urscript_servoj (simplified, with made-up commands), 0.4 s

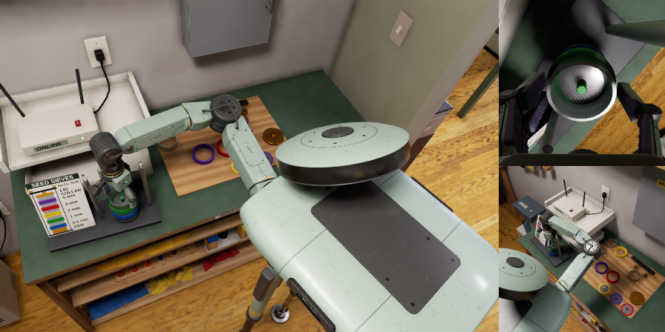R joints 16 106 -84 101 -73 92 -20, 624 295 920, 0 0 -100, -96 -27 0, 86. Torso joints 621. Base. Camera -50 462 1975, 40 -44 -80, -64 -76 11
servoj([0.2818, 1.8477, -1.4693, 1.7699, -1.2795, 1.6100, -0.3405])
rq_move(73)
set_torso([0.621])
set_base([0.000, 0.000, 0.0000])

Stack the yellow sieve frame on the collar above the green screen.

servoj([0.2805, 1.8743, -1.4375, 1.7506, -1.2469, 1.6395, -0.3468])
